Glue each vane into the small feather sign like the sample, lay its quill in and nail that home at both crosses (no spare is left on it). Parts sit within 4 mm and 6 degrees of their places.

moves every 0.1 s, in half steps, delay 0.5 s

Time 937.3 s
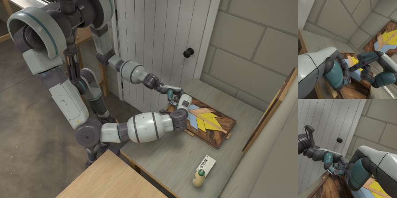C547 R559747469508582557550447569000t530555600i526559653m508555593e435728404 L558755473533533412406500465000t524451633i529437635m509445581e430746587

R506506505 L506504498
R506506505
Lt501497499i500504498
hold
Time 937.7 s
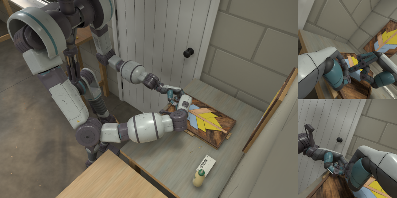C547 R559748469508582557550447569000t530554600i526559653m508555593e436728405 L558755473533533412406500465000t524451633i529436635m509445580e431746587

hold
hold
R502514508
R502522512i499503501
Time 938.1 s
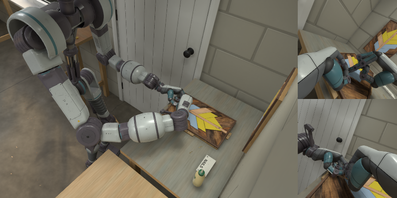C547 R560747470508582557550447569000t530554600i526559653m508555593e436728405 L559755473534534412407500464000t524451633i528435636m509446580e431746587

R500528515
R501534516 Lt501499499i501504498
Ri499506502 Lt501498499m500499503
R500530515 Lt501497499i501506497m501499502
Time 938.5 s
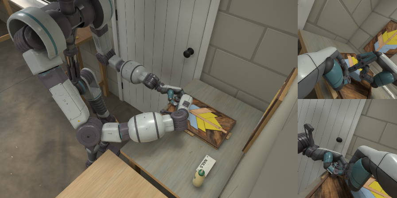C547 R560748470508582557550447569000t530554600i526559653m508555593e436728405 L559755473534533412407500464000t524451633i528435636m509446580e431746587

Ri499507502 Li501507497
R500526515 Lt501498499m501499501
R499518511i499507502
R500508508i499507502
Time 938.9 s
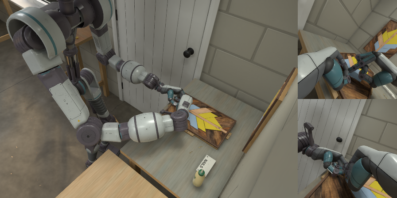C547 R561749470509582557550447569000t530554600i526557653m508555593e436728406 L559755474533534412406501465000t524450633i527433637m508446580e431746587

R502502506
R503498503i499507502 Lt501500500i501505498
R503498503 Li501505498m501499503
R501502504i498507502 Lm501500504
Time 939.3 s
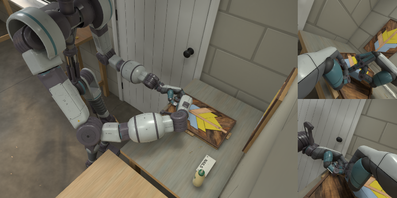C547 R560749470508582557550447569000t530554600i526558653m508555593e436728406 L558755474533535412406501465000t523449633i527432637m508446580e431746588

Lt501499499
Lm500500503
R501504504
R501500502 Lm500499502
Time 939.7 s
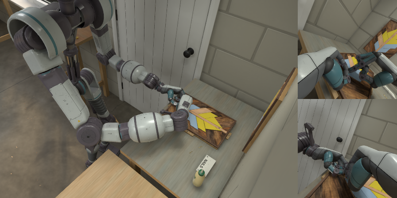C547 R560748470508582557550447569000t530554600i526559653m508555593e436728405 L559755474534534412407500464000t524450633i527434636m508446580e431746587

R501492498 Lm500499502
R504484493i499505501 Li500503498
R512480484i500501500 Li500502498
R530482466i501497499
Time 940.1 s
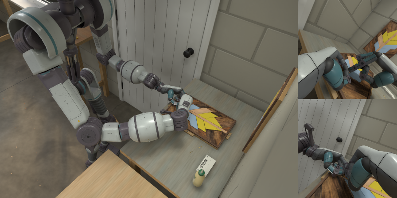C547 R560748470508582557550447569000t530555600i526560654m508555593e436728405 L559755474534533412407500464000t524451633i528434636m509447583e431746587

R543486456 Lt500499499i500501499
R533492469i500499500
R514498490
R500502500i500499500
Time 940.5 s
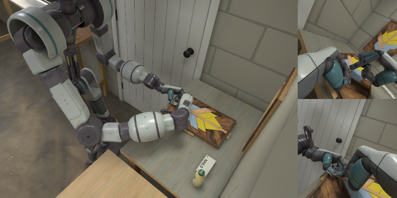C547 R561744468508582557550448569000t530555600i525562654m508555593e437727404 L559755473534533412407500464000t524451633i528435636m509446584e431746587

R498502501500500500500
R500502500
L501500498
L502494499
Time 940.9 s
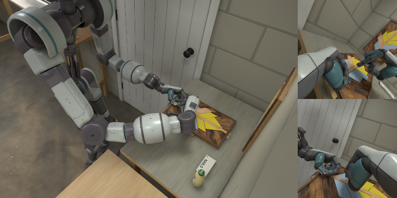C547 R568742462508582557550447569000t530555600i526561654m508555593e443723403 L559755473534533412407500464000t524451632i528434636m508446584e431746587

L500482506
L494472514
L489466526
L488468531i501501499
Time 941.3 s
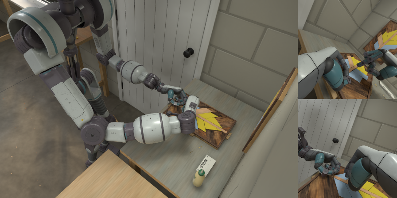C547 R567742462508582557550447569000t530555600i526560654m508555593e443723403 L559755473533533412407500465000t524451632i528434636m508446585e431746587

L492480521e503488532
Le505494515
hold
Li500502499
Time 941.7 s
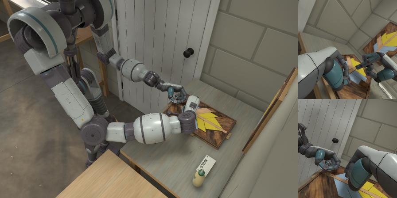C547 R567742462508582557550447569000t530555600i526560654m508555593e443723403 L558749476533533412406499465000t524451632i528434636m509446585e431744591

hold
hold
L501502502
L501502502
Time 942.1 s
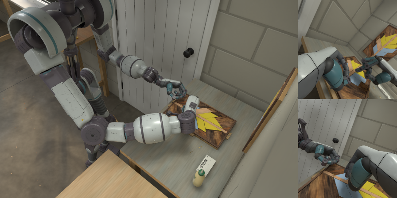C547 R567742462508582557550447569000t530555600i526560654m508555593e443723403 L557746479533533412406499465000t524451632i528434635m509446585e432743595

hold
hold
R500472500496496499500e510484485 L500474500502504499500
R498440499493490498500e519470473 L496446499504508501500
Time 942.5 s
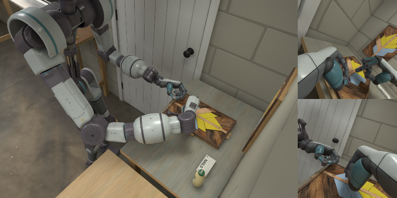C547 R567742462508582557550447569000t530555600i526560654m508555593e443723403 L557746479533533412406499465000t524451632i528434635m509446585e432743595

R480422483488484495500 L474432489504510501500
R454440466484480496500 L448444478505512503500
R432462447485480498500 L423458465507514502500
R420482434487480498500 L412470457506514500500e494494514
R414496429487480498500 L408482456504514501500e483498507
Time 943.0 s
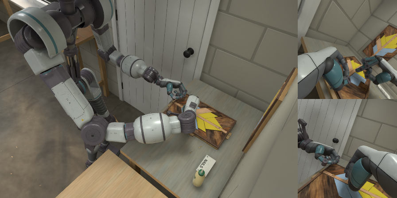C547 R567738462507583555548449571000t530555600i526560654m508555593e445720400 L557743479532533411406500466000t524451632i528434635m509446585e436741599

R414498429487480498500 L410484458504512501500e479502500
R415498431487482498500 L411484460504512501500
R413500432487482498500 L416484462504512501500
R413500432487480498500 L430486469502512501500
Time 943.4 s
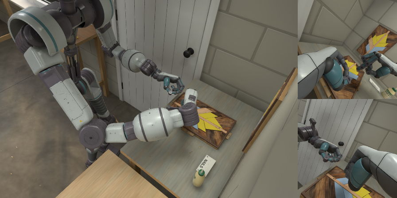C547 R557727454503588547536456582000t530555600i526560654m508555593e440715389 L544732473523538410403500475000t524451632i528434635m509446585e438738604

R413500432487480500500 L451490477502508501500
R415498431487480500500 L476498488
R415500431487482498500 L493500496
R415500431487482498500e436470452
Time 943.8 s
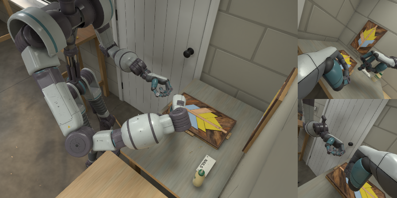C547 R539726438501593538524463590000t530555600i526560654m508555593e428713378 L525728464516541410401500483000t524451632i528434635m509446585e432739602

R413500432487480500500
R412498430487480498500
R413500432485482498500
R413500432485482498500
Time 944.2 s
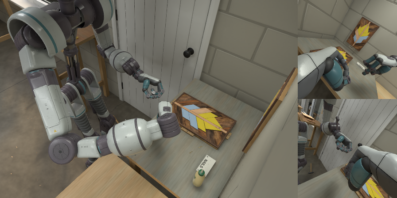C547 R521726423499596528510472596000t530555600i526560654m508555593e415709368 L516727460512543410401500487000t524451632i528435635m509446585e430740601

R418498435487482500500
R432498447489486499500
R451500462492490500500
R473502479496494501500
